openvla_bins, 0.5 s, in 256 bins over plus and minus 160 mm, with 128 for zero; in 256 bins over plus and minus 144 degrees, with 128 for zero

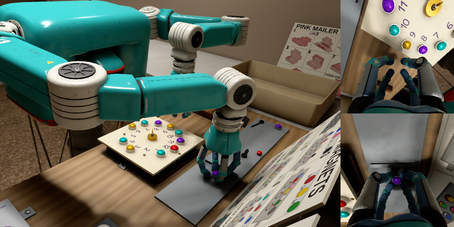R 109 138 624, -7 89 46, 4 46 -89, 19, tips 0 -16 123, 17 0 123, 0 17 123, -20 0 124. L 29 -5 771, -5 89 45, -80 23 -55, 25, tips 0 19 122, 19 0 122, 0 -19 122, -19 0 122. Base. Camera 419, 6 -89 -46

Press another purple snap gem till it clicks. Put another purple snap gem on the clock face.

128 125 126 128 128 128 6 128 131 127 124 128 127 128 124 126 131 128 126 215 128 155 128 128 128 61 128 128 128 128 128 128 128 128 128 128 128 128 128 128 128
